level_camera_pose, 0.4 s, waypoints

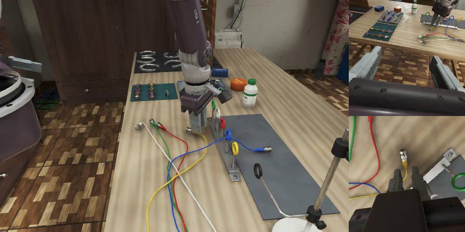R 65 387 596, 8 99 10, 53 -13 84, 21. L -410 249 662, 92 32 25, 22 11 -97, 94. Camera 423, -1 51 86, 100 1 0
R516597399508599510553487584021 L397562415592532525522511403094

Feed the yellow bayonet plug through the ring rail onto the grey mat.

R516602399508599510553487584021
